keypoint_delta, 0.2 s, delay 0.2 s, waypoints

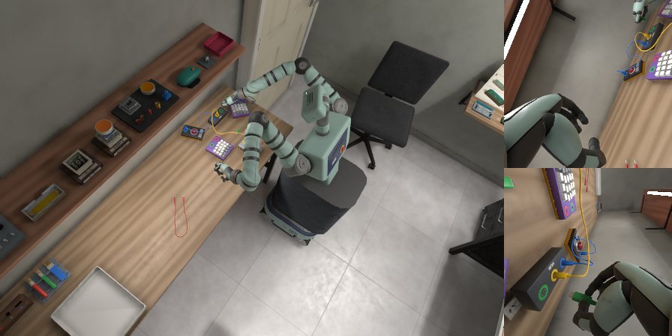R 0 1429 1161, -57 74 36, -67 -16 -73, 3, tips 15 28 90, 15 49 91, 5 38 53. L -5 1292 625, -45 89 1, 62 33 -71, 14, tips 14 -21 90, 14 -58 91, 5 -36 62. Base. Camera 1533, 10 88 46, 99 -12 0

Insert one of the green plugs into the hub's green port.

R498535499469474500480478503t500507497i502493497m500500500 L501500500496498503501501496t500500500i500500500m500500500 B500499500
